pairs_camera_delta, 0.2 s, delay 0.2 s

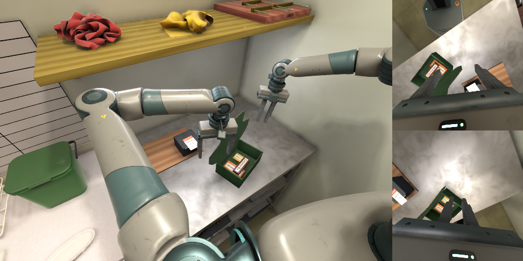R 337 -59 900, -11 77 62, 98 21 -8, 26. L 74 92 718, -1 70 71, -99 10 -11, 107. Base. Camera 809, -1 -71 -70

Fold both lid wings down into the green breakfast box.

R: position x=-58 y=-19 z=+1 rotation rx=+3.2 ry=+23.7 rz=+12.5 | L: position x=-8 y=-11 z=+25 rotation rx=-0.6 ry=+32.0 rz=+30.5 | base forward=+0 left=+0 turn_left=+0.0
